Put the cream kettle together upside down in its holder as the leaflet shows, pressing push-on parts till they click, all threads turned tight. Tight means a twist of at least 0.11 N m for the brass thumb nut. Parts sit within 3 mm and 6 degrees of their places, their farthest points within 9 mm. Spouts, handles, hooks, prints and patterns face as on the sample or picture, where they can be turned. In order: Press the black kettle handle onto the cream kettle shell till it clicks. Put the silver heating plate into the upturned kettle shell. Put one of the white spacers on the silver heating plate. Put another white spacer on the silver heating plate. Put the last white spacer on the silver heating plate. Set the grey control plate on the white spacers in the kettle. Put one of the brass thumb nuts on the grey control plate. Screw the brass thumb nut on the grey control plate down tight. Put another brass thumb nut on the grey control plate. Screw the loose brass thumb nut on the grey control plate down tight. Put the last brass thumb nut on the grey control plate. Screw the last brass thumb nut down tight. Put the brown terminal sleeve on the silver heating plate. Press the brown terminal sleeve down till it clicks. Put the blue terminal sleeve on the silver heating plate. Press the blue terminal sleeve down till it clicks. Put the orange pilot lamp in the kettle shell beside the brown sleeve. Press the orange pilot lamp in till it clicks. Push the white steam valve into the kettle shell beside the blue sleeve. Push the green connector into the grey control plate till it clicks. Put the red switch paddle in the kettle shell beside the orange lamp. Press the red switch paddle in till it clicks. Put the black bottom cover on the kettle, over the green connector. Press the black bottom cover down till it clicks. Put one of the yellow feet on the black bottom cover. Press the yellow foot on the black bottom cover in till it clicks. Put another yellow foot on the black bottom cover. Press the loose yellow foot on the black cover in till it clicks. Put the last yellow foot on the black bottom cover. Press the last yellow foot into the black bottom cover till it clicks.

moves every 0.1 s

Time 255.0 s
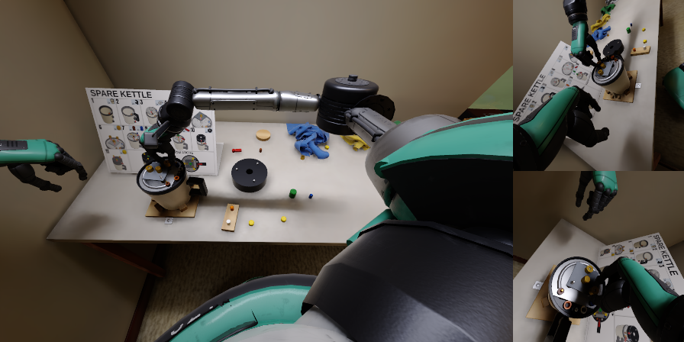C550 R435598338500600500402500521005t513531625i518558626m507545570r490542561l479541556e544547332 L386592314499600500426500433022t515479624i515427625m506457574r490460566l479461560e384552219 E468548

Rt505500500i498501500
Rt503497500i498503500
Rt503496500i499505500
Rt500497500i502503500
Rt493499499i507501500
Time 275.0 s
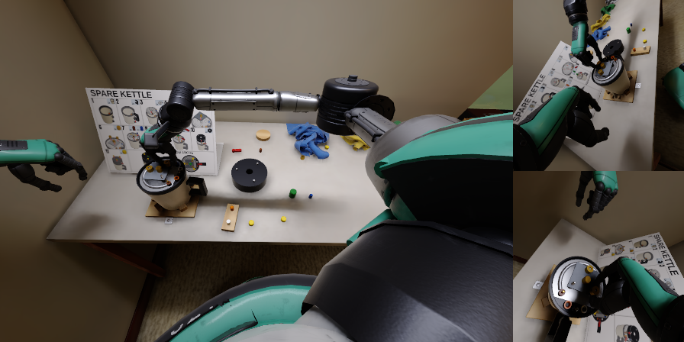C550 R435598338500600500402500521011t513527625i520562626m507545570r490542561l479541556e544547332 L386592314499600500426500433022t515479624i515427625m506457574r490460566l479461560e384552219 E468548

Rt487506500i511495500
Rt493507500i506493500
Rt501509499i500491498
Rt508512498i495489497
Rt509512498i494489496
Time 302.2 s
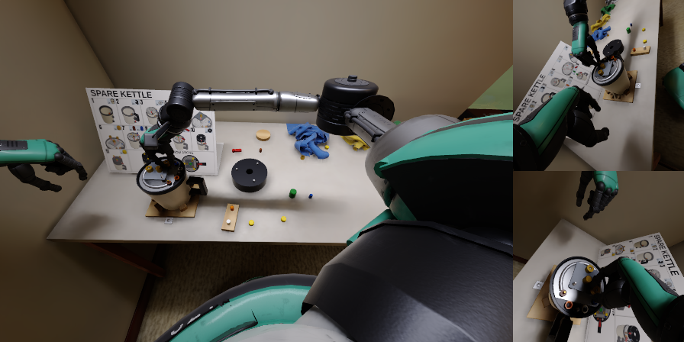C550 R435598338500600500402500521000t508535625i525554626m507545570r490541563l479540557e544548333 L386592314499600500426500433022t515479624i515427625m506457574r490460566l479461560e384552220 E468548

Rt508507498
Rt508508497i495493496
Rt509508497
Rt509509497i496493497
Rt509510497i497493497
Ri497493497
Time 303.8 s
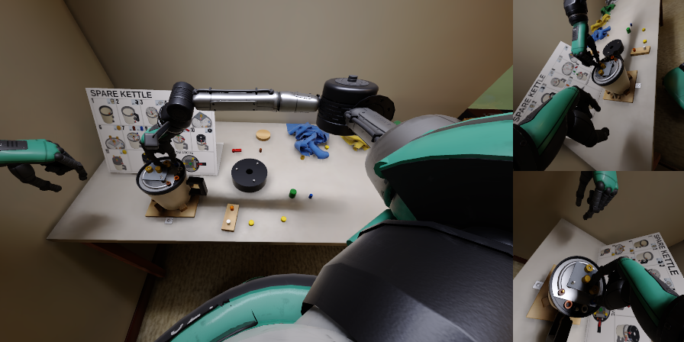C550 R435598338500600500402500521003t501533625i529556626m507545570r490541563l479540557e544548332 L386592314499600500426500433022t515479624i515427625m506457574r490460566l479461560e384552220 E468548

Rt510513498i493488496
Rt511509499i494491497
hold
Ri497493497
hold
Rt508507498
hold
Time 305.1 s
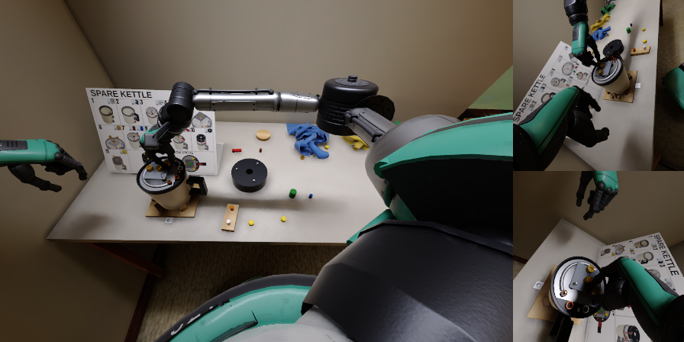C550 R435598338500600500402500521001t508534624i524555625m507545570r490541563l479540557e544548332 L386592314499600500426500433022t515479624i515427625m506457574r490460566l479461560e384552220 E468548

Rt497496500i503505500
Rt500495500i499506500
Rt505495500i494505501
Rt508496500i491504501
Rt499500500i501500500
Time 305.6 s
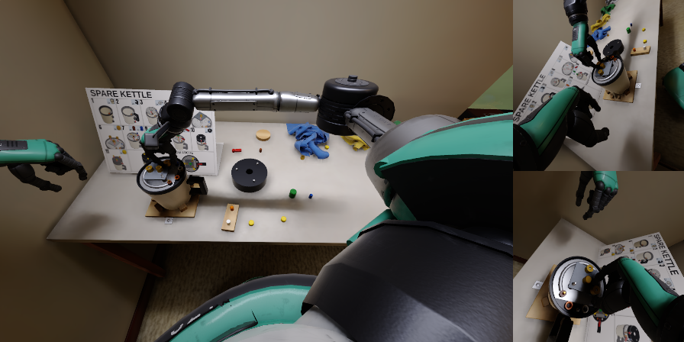C550 R435598338500600500402499521011t510528624i521562626m507545570r490541563l479540557e544548332 L386592314499600500426500433022t515479624i515427625m506457574r490460566l479461560e384552219 E468548

Rt500501500i499501500m500499501
Rt504501500i495503500m499499504r500500502l500499502
Rm499499504l500499503
Rt505498500i495504500
R500497500i497505499r500500501
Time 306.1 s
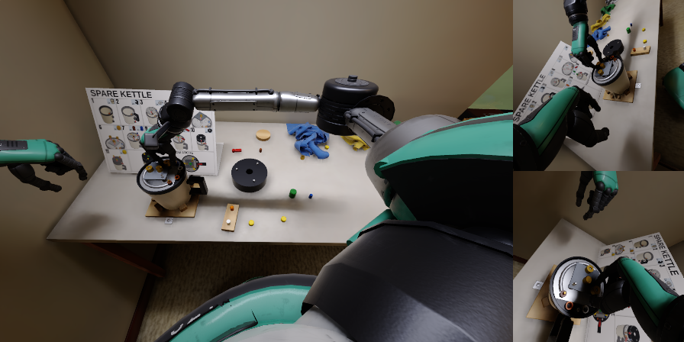C550 R435598338500600500402499521011t515528624i516565626m506544574r490541565l479539559e544548332 L386592314499600500426500433022t515479624i515427625m506457574r490460566l479461560e384552219 E468548

R500494500500499500500
R500490500500496500500t500499500i499502500
R500488501500494500500i500500501
R500490501500494500500
R500494500499496500500
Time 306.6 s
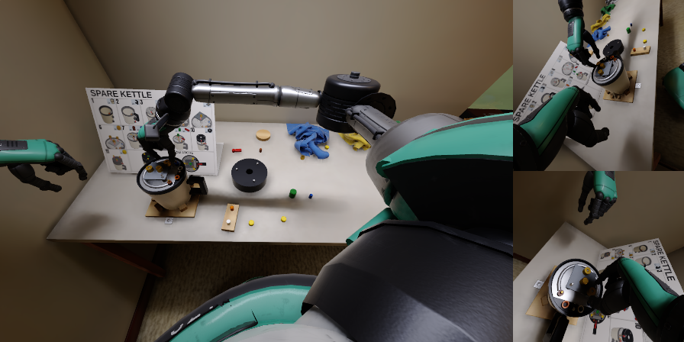C550 R435594339500600500401500514015t515527624i515568626m506544574r490541566l479539560e544546333 L386592314499600500426500433022t515479624i515427625m506457574r490460566l479461560e384552219 E468548

R500497500
R500499500500499500500i500499499
hold
hold
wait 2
Rt500498500i500503501m500500501
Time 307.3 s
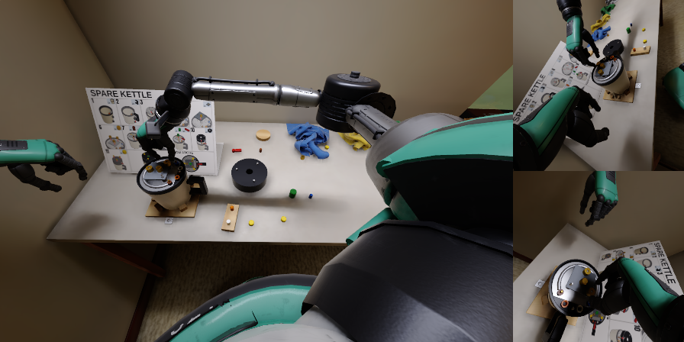C550 R435593338500600500401500512014t515526624i515567625m506544574r490541566l479539560e544546333 L386592314499600500426500433022t515479624i515427625m506457574r490460566l479461560e384552219 E468548

Rt500488502i500514503m499502516
Rt500475502i503525502m499517538
Rt500467499i506530499m499549547
Rt500473496i505524496m501558532
Ri506514497m501542511
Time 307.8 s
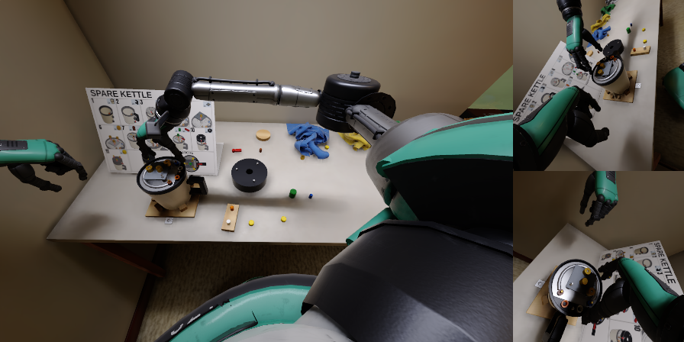C550 R435593338500600500401500512092t515491624i520601626m505594626r490541566l479539560e544546333 L386592314499600500426500433022t515479624i515427625m506457574r490460566l479461560e384552219 E468548

Rt500494498m501521500
hold
hold
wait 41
Rt500508501i500494501m500496500
R500499500t500514501i500488501m500490500
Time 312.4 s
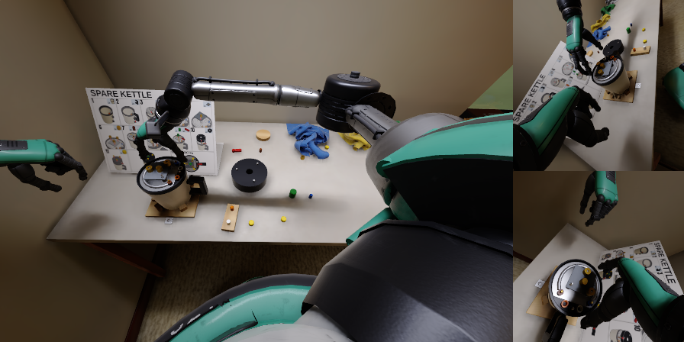C550 R435593338500600500401500512096t515490623i524604625m506606625r490541566l479539560e544546333 L386592314499600500426500433022t515479624i515427625m506457574r490460566l479461560e384552219 E468548

Rt500516501i500486500m500487500
Rt500514500i500488500m500487500
R501500500t500514500i500488500m500487500
R501501500t500514500i500486500m500488500
Rt500514500i500487500m501488500
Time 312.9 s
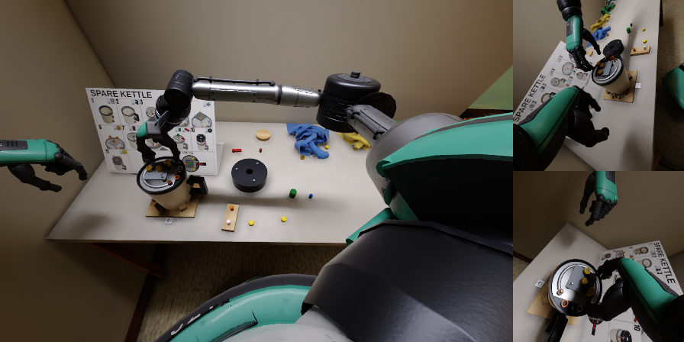C550 R435593339500600500401500512055t515514624i524582625m506585625r490541566l479539560e544546333 L386592314499600500426500433022t515479624i515427625m506457574r490460566l479461560e384552219 E468548

Rt500511500i500488500m501488500
Rt500509500i500488500m500489500
R500500500t500507500i500495500m500489500
Rt500502500i500495500m500496500
R500501500t500502500m500496500
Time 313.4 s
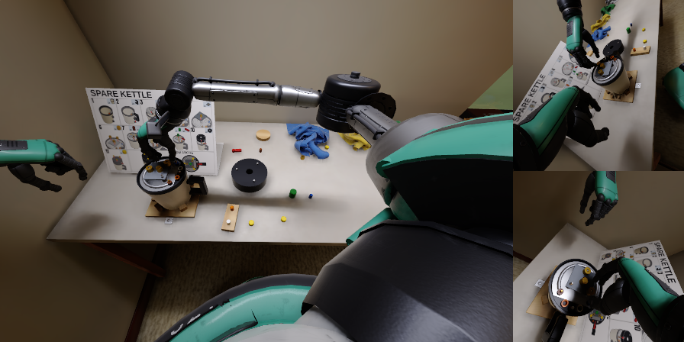C550 R435594339500600500401500512027t515527624i524568625m506569625r490541566l479539560e544546333 L386592314499600500426500433022t515479624i515427625m506457574r490460566l479461560e384552219 E468548

Rt500504499
Rt502523492i498489496m499488496r500500498l500500498
R500500499t500501500i500499500m500499500r500499500l500499500
Rt501514496i499492498m500493498r500500499l500500499
Rt499488504i501505502m500504502r500500501l500500501
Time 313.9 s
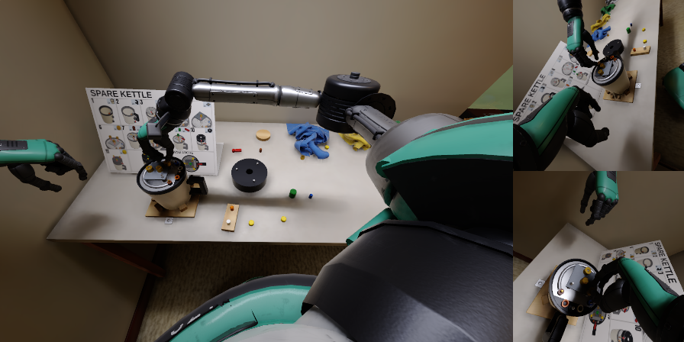C550 R435594338500600500401500512010t516537622i523561624m506563624r491540565l478539559e544546333 L386592314499600500426500433022t515479624i515427625m506457574r490460566l479461560e384552219 E468548

R500500500
Rm500504502
R500501500
Ri500501500
hold
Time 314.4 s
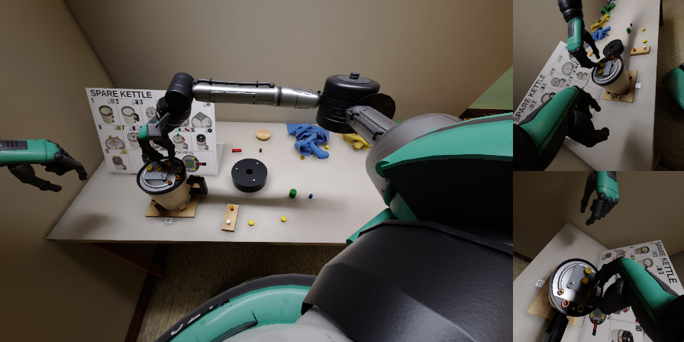C550 R435595338500600500401500512022t515528624i524565625m506565625r491540566l478539560e544546333 L386592314499600500426500433022t515479624i515427625m506457574r490460566l479461560e384552219 E468548

R500500500
hold
R500502500
R500505500
R500506500
R501506500
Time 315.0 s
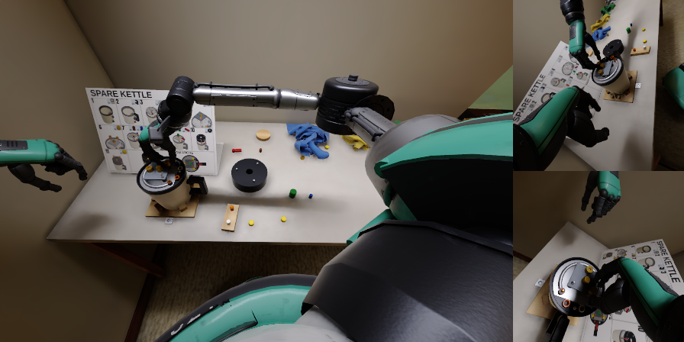C550 R435597339500600500401500512022t515528625i524565625m506565625r491540566l478539560e544547332 L386592314499600500426500433022t515479624i515427625m506457574r490460566l479461560e384552219 E468548

R501505500
R500504500
R500502500
R500501499
hold
hold
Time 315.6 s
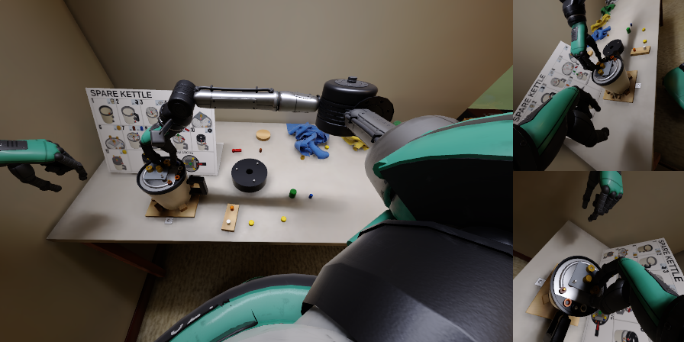C550 R435598339500600500401500512022t515528625i524565625m506565625r491540566l478539560e544548332 L386592314499600500426500433022t515479624i515427625m506457574r490460566l479461560e384552219 E468548

Rt500504500i500498500m500497500
Rt500506500i500496500m500495500
Ri500496500m500495500
Rt500505500i500495500m500495500
Rt500500499i500495500m500496500
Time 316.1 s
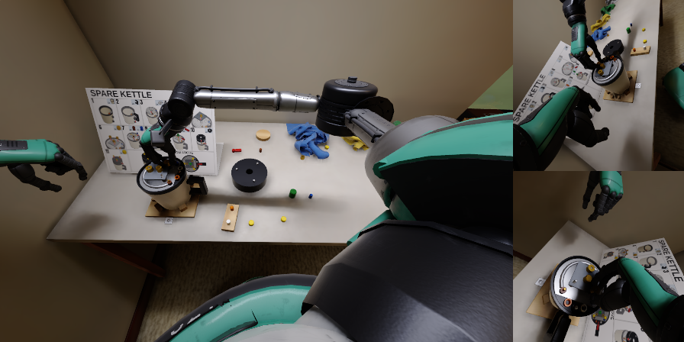C550 R435598338500600500401500512013t515533625i524560626m506559626r491540566l478539560e544548332 L386592314499600500426500433022t515479624i515427625m506457574r490460566l479461560e384552219 E468548

Rt501506498i500498499m500497499
Rt502519493i499493497m500492496r499500498l501500498
Rt504531487i498489495m499488493r500500497
Rt504533485i497486494m499486492l501500497
Rt504533485i497485494m499485492r500500497
Rt505534483i497484493m499483491r500500497l501500497
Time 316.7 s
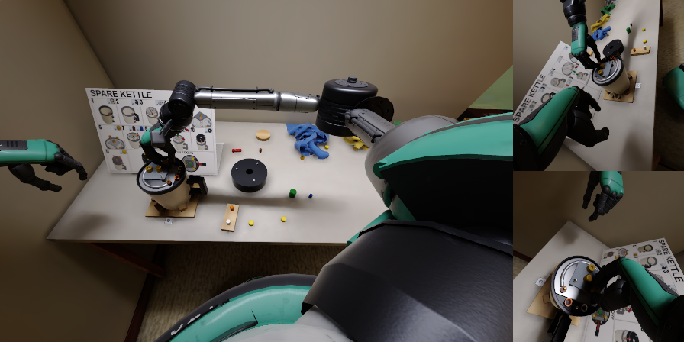C550 R435598338500600500401500512008t514536624i524559625m506558625r490540562l479539557e544548332 L386592314499600500426500433022t515479624i515427625m506457574r490460566l479461560e384552219 E468548

hold
Rr500500497l500500498
Rt506531484i495481492m504490495l500500498
R499499499500502500500
R499500499500508500500t505529485i494476490m502499501r499501498l500501498
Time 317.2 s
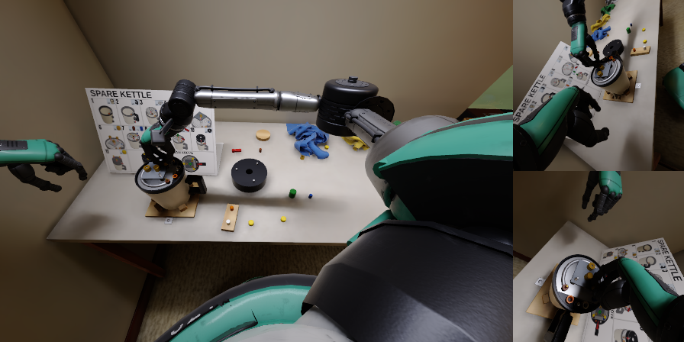C550 R435598339499600500401499513000t515542622i526561625m505544618r491540559l479539553e544548332 L386592314499600500426500433022t515479624i515427625m506457574r490460566l479461560e384552219 E468548

R499501499500515500500t503525489i494481493m500506505
R499501500500519500500t502518493i497484495m501512508
R500502500500520499500t501512496i501485496m501516509r500501499l500501499e496498500
R500503500500520499500t500507497i500487496m501516508
R499503501500520500500t498503499i499489497m501514508r500501499l500501499
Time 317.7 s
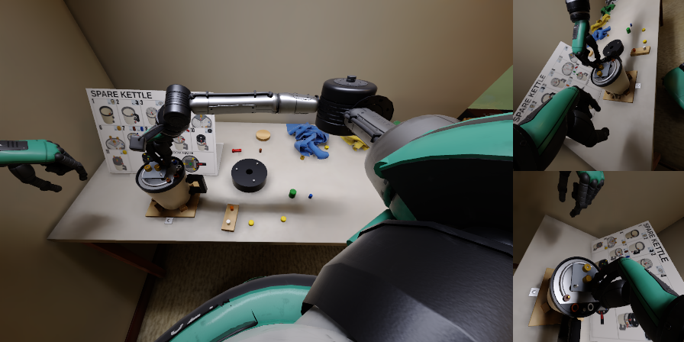C550 R435598339499600500409499542000t517543623i524563627m505545619r490541557l478541551e543548333 L386592314499600500426500433022t515479624i515427625m506457574r490460566l479461560e384552220 E468548

R499503500500520500500t497501499i498491497m501513507r500502499
R499503500500520499500t499500500i498493498m501509505r500501500
R499503501500520499500t499500500i498494498m501510505r500500502l501500502
R499502501500520500500t499500500m501509505r500499503l501499503
R500502501500515500500t498499501m501510506r500499503l501499503
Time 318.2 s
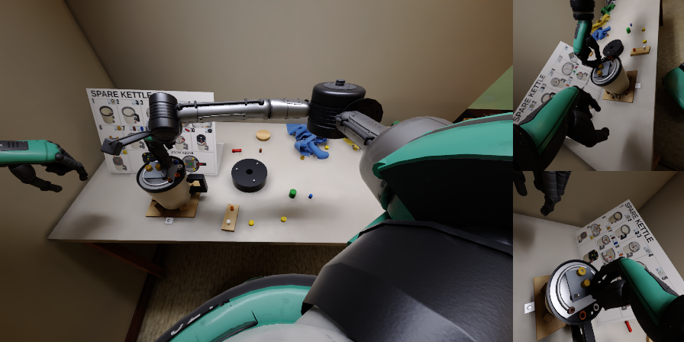C550 R435598338499600500429499570000t517541623i525561626m505545619r490542558l479541553e538549332 L386592314499600500426500433022t515479624i515427625m506457574r490460566l479461560e384552220 E468548

R500502501500510500500r500499503l500499503
R500502502500508500500t498498500i498496499r500499503e495498500
R500502502500508500500t498499500l500499502
R500502502500507500500t498498500i498495499m501511506r500500502
R500502502500507499500l501500501
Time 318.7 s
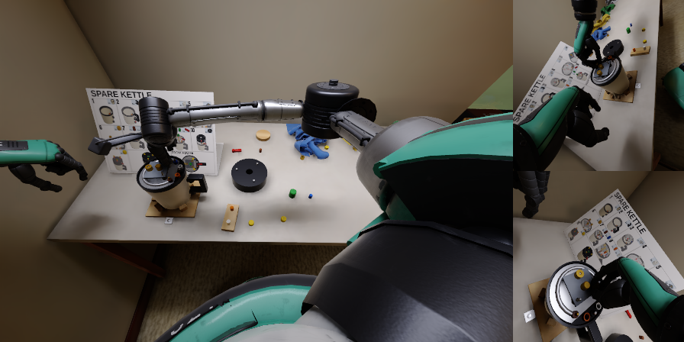C550 R435598338499600500440499580000t517541623i525561626m505545619r490541562l478539556e536549332 L386592314499600500426500433022t515479624i515427625m506457574r490460566l479461560e384552220 E468548

R501502502500507499500l501500501
R501502502500507500500r500500501
R501502502500507500500t498496501i498496499m501513507r500500502l500500502
R501502502500508500500i498495499m501515508
R501503502500507500500i498494498m502518508r500500502l500500502
